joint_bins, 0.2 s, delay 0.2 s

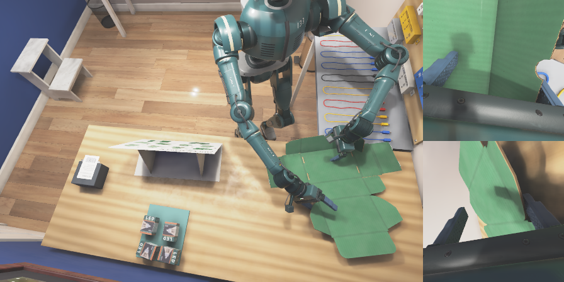R joints 69 6 -69 25 -64 29 16, 759 -45 72, 65 60 -47, -18 -48 -86, 89. L joints 79 29 -96 76 -87 73 -60, 521 128 18, -7 -16 -99, -96 27 2, 108. Torso joints 410. Base. Camera 787 -399 1035, -42 1 -91, 26 96 -11

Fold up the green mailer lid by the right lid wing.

115 145 138 166 129 123 93 148 128 128 128 128 128 128 128 251 128 128 128 128
